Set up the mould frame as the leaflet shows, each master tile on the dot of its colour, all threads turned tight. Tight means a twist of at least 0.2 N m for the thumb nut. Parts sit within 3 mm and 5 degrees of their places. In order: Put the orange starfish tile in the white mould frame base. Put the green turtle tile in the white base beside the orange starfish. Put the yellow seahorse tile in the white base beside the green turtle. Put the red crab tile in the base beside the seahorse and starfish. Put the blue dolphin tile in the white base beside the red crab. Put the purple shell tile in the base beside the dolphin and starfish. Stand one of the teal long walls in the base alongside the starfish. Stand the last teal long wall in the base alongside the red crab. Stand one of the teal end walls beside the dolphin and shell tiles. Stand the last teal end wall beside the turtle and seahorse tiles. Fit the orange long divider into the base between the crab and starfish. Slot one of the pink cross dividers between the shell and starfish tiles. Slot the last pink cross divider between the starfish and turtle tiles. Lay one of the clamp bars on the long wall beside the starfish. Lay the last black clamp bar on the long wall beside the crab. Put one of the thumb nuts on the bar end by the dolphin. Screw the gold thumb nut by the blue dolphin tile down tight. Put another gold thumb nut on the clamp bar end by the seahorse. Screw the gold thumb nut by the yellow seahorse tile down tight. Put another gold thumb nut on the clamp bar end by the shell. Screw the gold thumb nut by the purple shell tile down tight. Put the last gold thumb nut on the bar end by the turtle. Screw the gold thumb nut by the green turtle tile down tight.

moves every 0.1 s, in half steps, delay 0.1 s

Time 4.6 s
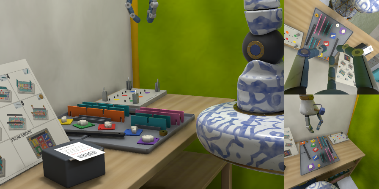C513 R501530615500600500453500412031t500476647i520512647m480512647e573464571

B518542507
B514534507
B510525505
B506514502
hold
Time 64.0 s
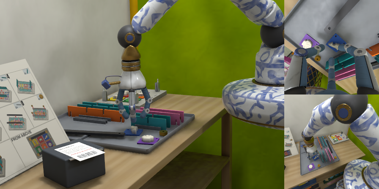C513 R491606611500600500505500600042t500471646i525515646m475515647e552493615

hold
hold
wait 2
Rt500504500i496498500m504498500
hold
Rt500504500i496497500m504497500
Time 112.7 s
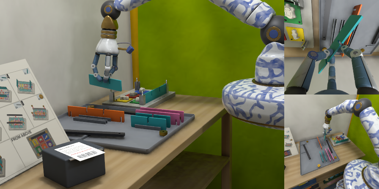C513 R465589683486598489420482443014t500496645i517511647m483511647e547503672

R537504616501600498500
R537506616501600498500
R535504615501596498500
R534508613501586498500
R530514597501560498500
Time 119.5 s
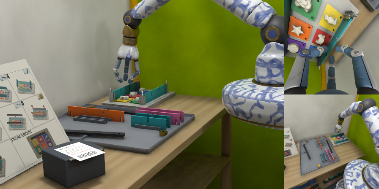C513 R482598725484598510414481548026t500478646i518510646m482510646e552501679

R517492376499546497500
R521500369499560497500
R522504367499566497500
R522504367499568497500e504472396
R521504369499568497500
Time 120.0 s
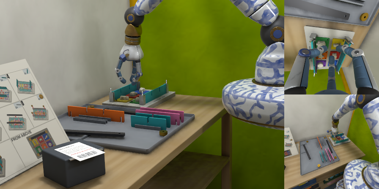C513 R488595695489598516442481579028t500478646i519511646m481511646e553488655

R521504369499568497500
R522504367499568497500
R522504367498568499500
R521504369500568500500
R521504369501566498500
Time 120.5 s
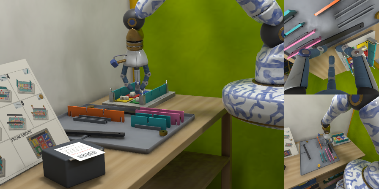C513 R494595661500598517497483598028t500478646i519511646m481511646e555485630

R521506369501560498500
R518514379498548499500
R516524397498532499500
R510534430499516497500
R505538460
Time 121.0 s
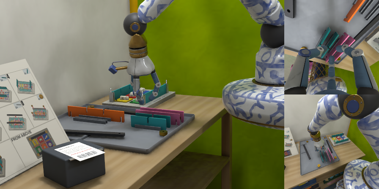C513 R500597629507599515542483589028t500478646i519511646m481511646e559487613

R500532485
R497522497
hold
R496506500
hold
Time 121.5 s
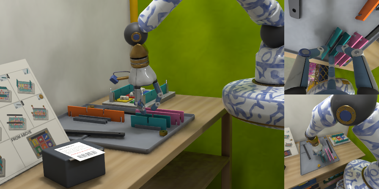C513 R501603624508598515544483588028t500478646i519511646m481511646e557491610

hold
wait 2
R497520503t500496500i503502500m496502500
R493538506500502500500
R493544506
R493538501m499501500
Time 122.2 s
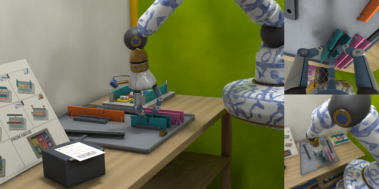C513 R500608625509598515545483588034t500475646i521513646m478513646e555493610

R495528497
R495518496
hold
R496504498
hold
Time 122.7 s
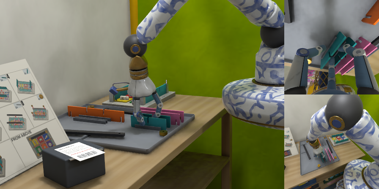C513 R500612625508599515545483588035t500474646i522513646m478513646e552496609

hold
Rt500506501i495497500m505497500
Rt500509500
Rt500510499i495497500m505497500
Rt500511497
Rt500511496
Rt500511496
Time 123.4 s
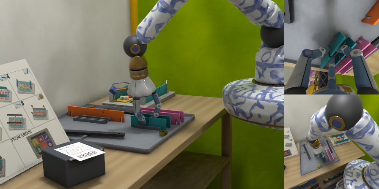C513 R500612625508599515545483588020t500486646i517510646m483510646e552496609

Rt500511496
Rt500509498
Rt500508498i500497500m501497500
Rt500508498i500495500m501495500
Rt500510496i499492499m501492499
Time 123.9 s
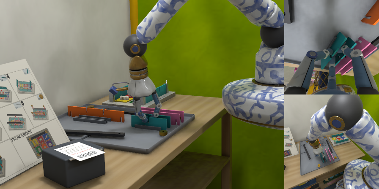C513 R500612625508599515545483588015t500495644i517512647m483512647e552496609

Ri499490499m502490498
R498502499i498489498m503489497
R498486499
R497466501
R497436503
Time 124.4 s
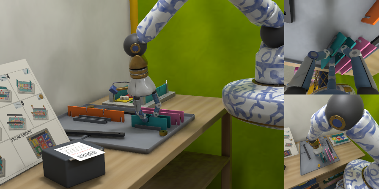C513 R500611625508599515545483588014t500495645i517511648m483511648e553495609

R496414509
R498414534
R500430566
R502458600
R502480624
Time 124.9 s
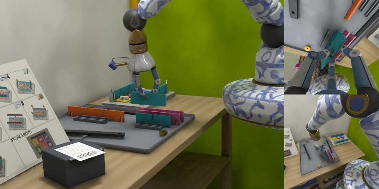C513 R500591632508599515545483588014t500495646i517511648m483511648e561485615

R503496633
R502502635
R503504633502502501500
R503504636
R504504634
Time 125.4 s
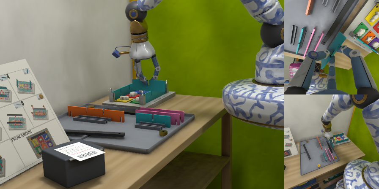C513 R502588666508599515545483587014t500495646i517511648m483511648e558483630

R504504634500500500500
R503504633
R503504633
R504504634
R504504634502502501500
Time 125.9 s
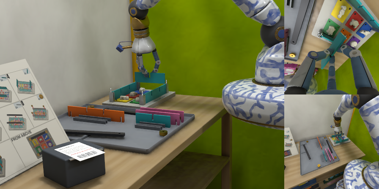C513 R504589701509599514546483587014t500495646i517511648m483511648e552487647

R503504636
R503506633
R505512619
R503520598
R499526564
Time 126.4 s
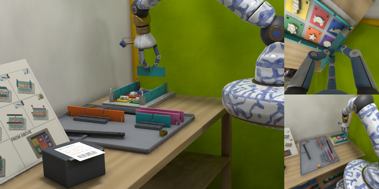C513 R506590735509599514546483587014t500495646i517511648m483511648e548498668

R498530534
R496524509
R497516501
hold
hold
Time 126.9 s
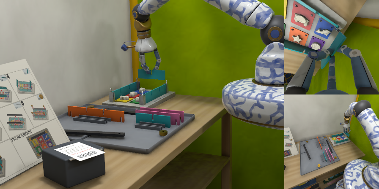C513 R506595745509598515546483587014t500495646i517511648m483511648e546505675

hold
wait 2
R495506497497502497500
R493510497497502492500
R495516497497502492500
R496518498498500495500
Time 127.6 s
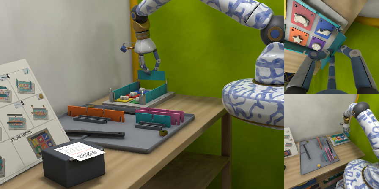C513 R506596744512598514546482587014t500495646i517511648m483511648e545507675

R497520501
R496522500499500497500
R496520500499500497500
R496516498
hold
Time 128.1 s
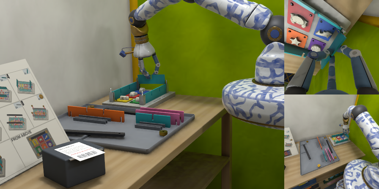C513 R506600744515598513546482587014t500495646i517511648m483511648e544511677

hold
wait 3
R496504500
R495506502503498503500
R497508501506498507500
R499508497507498510500
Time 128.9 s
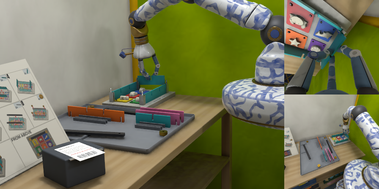C513 R505601744514598513546482587014t500495646i517511648m483511648e544511676

R501512498503500508500
R499514497
R498520499
R498524499
R498526499
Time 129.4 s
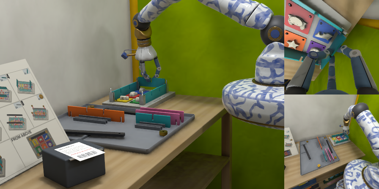C513 R506604744508598516546482587014t500495646i517511648m483511648e545508675

R497526501
R497518501
R498512499
R496508498
hold
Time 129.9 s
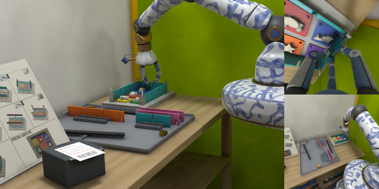C513 R506608744508598516546482587014t500495646i517511648m483511648e544511676

hold
hold
hold
Rt500505497i500499499m500499499
Rt500501500i499500500m501500500
Rt500499500i501500500m499500500
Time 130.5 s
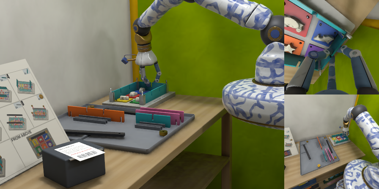C513 R506608744508598516546482587015t500495645i517512648m483512648e544511676

Rt500498500i502499500m498500500
Rt500497500i503500500m497500500
Rt500497500i504501500m497500500
Rt500486500i508503499m493502499
Ri505501499m495502499
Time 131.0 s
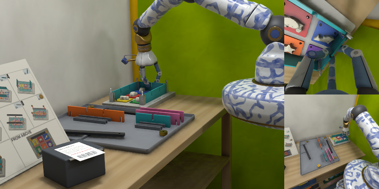C513 R506609744508598516546482587021t500491646i520513648m480512648e544511676

Ri501500499m497501499
Rt500496501i497498500m501499500
Ri496497500m503498500
Rm504498500
Rm503498500
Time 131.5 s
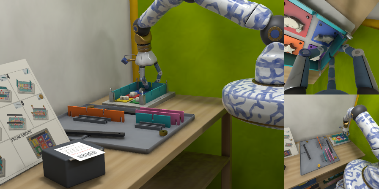C513 R506609744508598516546482587031t500478647i521512647m478513647e544511676

Ri498499499
Ri498499499
Ri498498499
R498492499m501499500
R498476499
R498458495
R496448485
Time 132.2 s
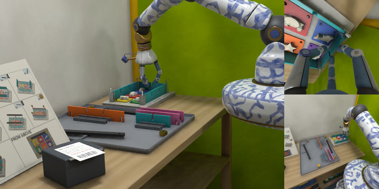C513 R506606744508598516546482587028t500478647i519511647m481511647e544509676

R497452459
R494466422i501501500
R496482390
R494494370
R496500366
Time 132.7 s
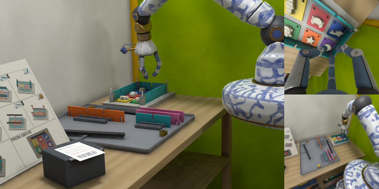C513 R505596730508598516546482587028t500478647i519511646m481511647e547498664

R496502361499498497500
R496502361
R495502359
R494502361
R496502361
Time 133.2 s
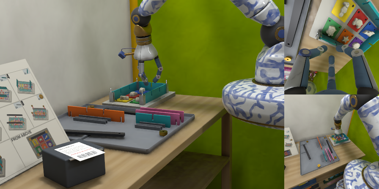C513 R505595694508598516546482587028t500478647i519511646m481511647e552487643

R496504361
R496504361
R495504363499498497500
R495502363e527494437
R495508372
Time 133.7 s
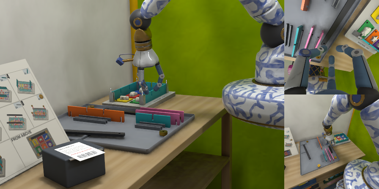C513 R504595658508598516545482587028t500478647i519511646m481511647e558484625

R495518386
R496528417
R497534450
R497530479
R497522492
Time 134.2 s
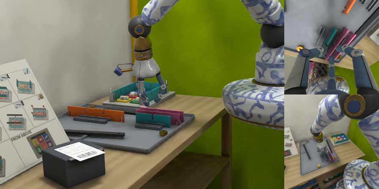C513 R504599633508598516545482588028t500478647i519511646m481511647e559487613

R496512498
hold
hold
hold
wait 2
R497516501t500496500i503502500m497502500
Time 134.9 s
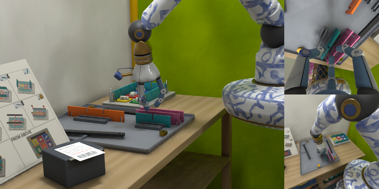C513 R504602632508598515545483588028t500478647i519511646m481511647e558488612

R499530502
R499540502m497502500
R497540501
R497536501
R496528498
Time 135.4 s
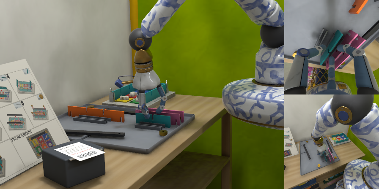C513 R504609633508598515545482588035t500474647i522513646m478513647e555491612

R495518496
R495512496
hold
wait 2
Rt500506501i495497500m506497499
Rt500510499m506497500
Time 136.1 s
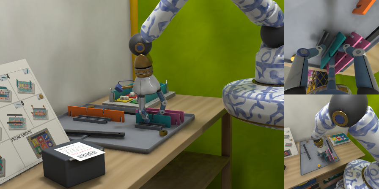C513 R504612633508598515545483588036t500474647i522513646m478513647e553494611

Rt500511498i495497500m505497500
Rt500512496
Rt500511496
Rt500511497
Rt500510497
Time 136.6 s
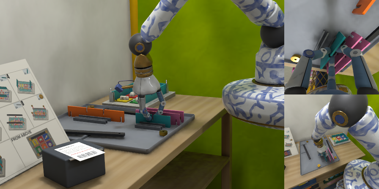C513 R504612633508598515545483588016t500490644i517510647m483510647e553494611

Rt500509498
Rt500509497i500497500m500497499
Rt500510496i499494499m500495498
Rt500510495i499492498m501492497
Ri498490498m501490497
